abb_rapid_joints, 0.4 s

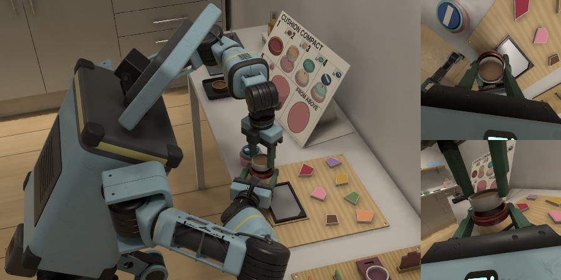R joints -56 133 53 134 125 44 130, 456 -36 80, 57 82 0, 82 -57 -1, 70. L joints 140 7 -94 92 108 -88 114, 454 -39 129, 0 0 -100, 50 -86 0, 56. Torso joints 341. Base. Camera 74 -1259 1196, 15 77 -61, 97 -23 -5
T_ROB_R: MoveAbsJ [-56.3,133.0,53.4,133.7,124.9,43.7,129.6], vmax, fine, tool0;
T_ROB_R: g_MoveTo 70.5;
T_ROB_L: MoveAbsJ [140.1,7.2,-93.7,92.0,108.0,-88.1,114.2], vmax, fine, tool0;
T_ROB_L: g_MoveTo 55.5;
Set_torso [341.4];
Set_base [0.0,0.0,0.0];

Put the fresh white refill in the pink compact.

T_ROB_R: g_MoveTo 60.8;
T_ROB_L: MoveAbsJ [138.9,7.2,-94.5,92.7,106.8,-87.0,114.6], vmax, fine, tool0;
T_ROB_L: g_MoveTo 45.5;
Set_base [0.0,-0.1,0.0];
